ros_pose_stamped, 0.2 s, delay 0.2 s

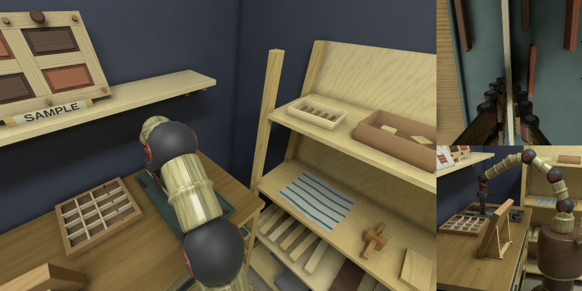R 589 -355 38, 0 1 -100, -34 -94 0, 7. Base. Camera 20 110 771, 38 -71 -59, -88 -48 0
pose: {position: {x: 0.5894, y: -0.3550, z: 0.0376}, orientation: {x: -0.985, y: 0.175, z: 0.003, w: 0.002}}
gripper: {position: 0.0071}
base: {forward: 0.0000, left: 0.0000, turn_left: 0.000}

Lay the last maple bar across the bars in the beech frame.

pose: {position: {x: 0.5899, y: -0.3547, z: 0.0670}, orientation: {x: -0.985, y: 0.175, z: 0.003, w: 0.002}}
gripper: {position: 0.0003}
base: {forward: 0.0001, left: -0.0001, turn_left: 0.000}
